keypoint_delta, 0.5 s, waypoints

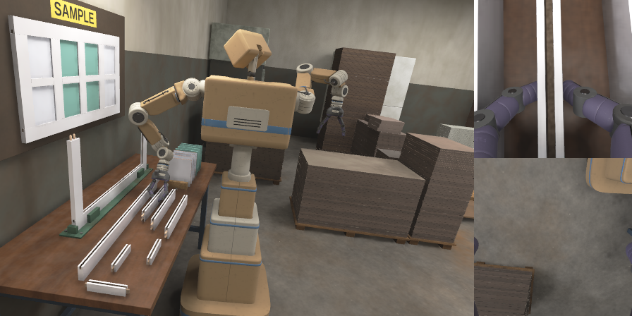R 573 316 1666, 0 100 0, -100 0 -1, 126, tips 0 -74 146, 0 74 147. L -333 701 1384, -4 87 -50, -100 0 8, 11, tips 0 13 145, 0 -14 146. Base. Camera 1453, 3 30 95, 99 -11 0

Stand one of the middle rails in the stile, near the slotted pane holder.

R499500500501499501501499501 L500462500510500498489500500t500470481i500544469 B500500500
